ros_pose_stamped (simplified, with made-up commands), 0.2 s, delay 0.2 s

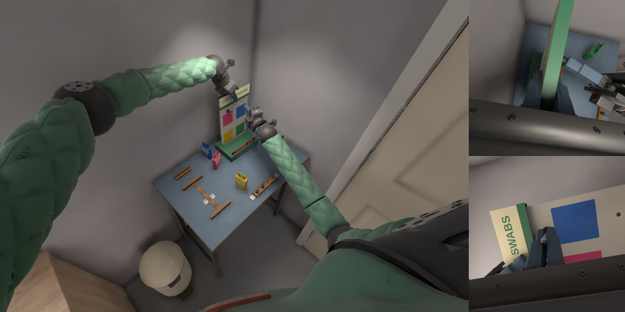R 907 -421 1045, 100 2 -1, -1 -1 -100, 4. L 937 -365 1105, 17 -46 -87, -94 -34 0, 15. Base. Head -23 49. Camera 135 -35 1694, 60 -25 -76, -39 -92 0
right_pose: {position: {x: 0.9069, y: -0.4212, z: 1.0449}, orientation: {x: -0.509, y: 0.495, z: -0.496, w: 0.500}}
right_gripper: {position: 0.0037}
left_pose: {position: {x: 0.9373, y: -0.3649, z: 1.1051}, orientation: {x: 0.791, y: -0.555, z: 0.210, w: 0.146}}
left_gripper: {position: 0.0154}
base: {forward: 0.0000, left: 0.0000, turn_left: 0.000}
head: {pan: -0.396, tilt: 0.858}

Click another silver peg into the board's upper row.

right_pose: {position: {x: 0.9124, y: -0.4190, z: 1.0460}, orientation: {x: -0.504, y: 0.493, z: -0.496, w: 0.507}}
right_gripper: {position: 0.0000}
left_pose: {position: {x: 0.9368, y: -0.3658, z: 1.0970}, orientation: {x: 0.792, y: -0.556, z: 0.208, w: 0.146}}
left_gripper: {position: 0.0000}
